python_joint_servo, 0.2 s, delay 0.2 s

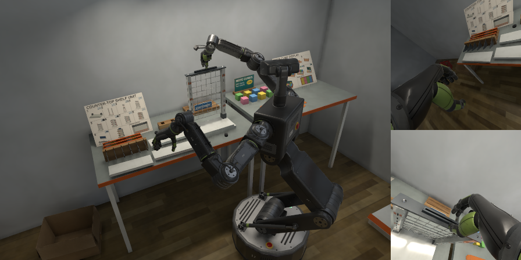R joints 128 12 -99 45 78 -97 58, 619 -187 1207, 6 -6 -100, 82 -57 9, 25, tips 15 27 125, 23 67 125, 6 67 125, -10 41 63, -22 39 58. L joints 116 97 -79 111 80 -88 26, 379 503 1050, 9 2 -100, -96 -26 -9, 56, tips 15 -11 124, 21 -82 125, 4 -83 125, -13 -82 122, -27 -85 109. Torso joints 310. Base. Camera -404 1220 1798, 54 -65 -53, -80 -60 -7
right.servo_j([2.232, 0.213, -1.725, 0.777, 1.355, -1.700, 1.016])
right.gripper.move(0.025)
right.move_thumb(0.015, 0.027, 0.125)
right.move_index(0.023, 0.067, 0.125)
right.move_middle(0.006, 0.067, 0.125)
right.move_ring(-0.010, 0.041, 0.063)
right.move_little(-0.022, 0.039, 0.058)
left.servo_j([2.021, 1.686, -1.381, 1.931, 1.399, -1.529, 0.461])
left.gripper.move(0.056)
left.move_thumb(0.015, -0.011, 0.124)
left.move_index(0.021, -0.082, 0.125)
left.move_middle(0.004, -0.083, 0.125)
left.move_ring(-0.013, -0.082, 0.122)
left.move_little(-0.027, -0.085, 0.109)
torso.move(0.310)
base.move(0.000, 0.000, 0.000)

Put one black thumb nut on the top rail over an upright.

right.servo_j([2.247, 0.157, -1.714, 0.651, 1.349, -1.709, 0.939])
right.gripper.move(0.024)
right.move_ring(-0.010, 0.040, 0.066)
right.move_little(-0.022, 0.039, 0.059)
left.servo_j([2.021, 1.686, -1.380, 1.931, 1.399, -1.530, 0.462])
left.gripper.move(0.057)
left.move_thumb(0.015, -0.010, 0.124)
left.move_index(0.021, -0.083, 0.125)
